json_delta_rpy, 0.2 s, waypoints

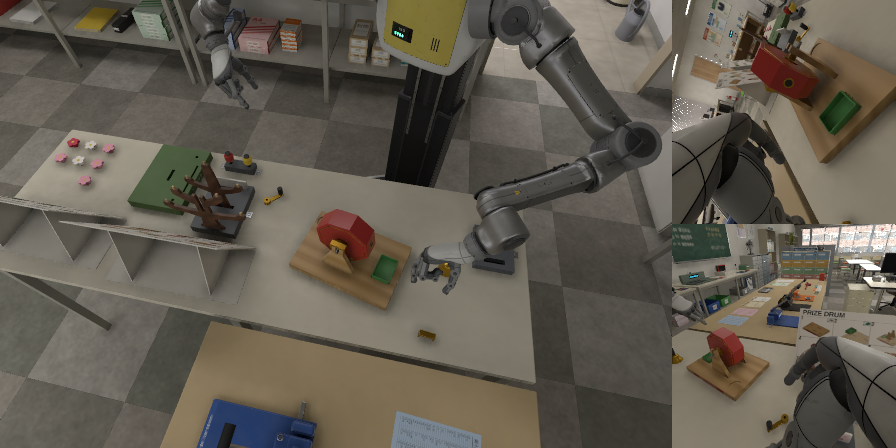R 473 -340 328, -24 52 -82, 91 42 0, 51, tips 11 5 134, 16 97 135, 7 47 80, -11 43 71. L 608 375 170, 45 14 -88, -30 96 0, 43, tips 12 -10 134, 17 -91 135, 7 -47 80, -11 -43 71. Camera 1058 411 1039, -44 -32 -84, -60 80 0

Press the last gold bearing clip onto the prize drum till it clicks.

{"right": {"position": {"x": 0.3, "y": -0.1, "z": -0.3}, "thumb": {"thumb_x": -0.4, "thumb_y": 0.3, "thumb_z": 0.0}, "index": {"index_x": 0.0, "index_y": 0.3, "index_z": 0.0}, "middle": {"middle_x": 0.0, "middle_y": 0.1, "middle_z": -0.6}, "ring": {"ring_x": 0.0, "ring_y": 0.0, "ring_z": 0.1}}, "left": {"position": {"x": 1.2, "y": 32.5, "z": -51.1}, "rotation": {"roll": 1.7, "pitch": -4.9, "yaw": 0.9}, "thumb": {"thumb_x": -0.1, "thumb_y": -0.3, "thumb_z": 0.0}, "index": {"index_x": 0.0, "index_y": 0.2, "index_z": 0.0}, "middle": {"middle_x": -0.8, "middle_y": 0.5, "middle_z": 0.0}, "ring": {"ring_x": 0.0, "ring_y": 0.3, "ring_z": -0.7}}}
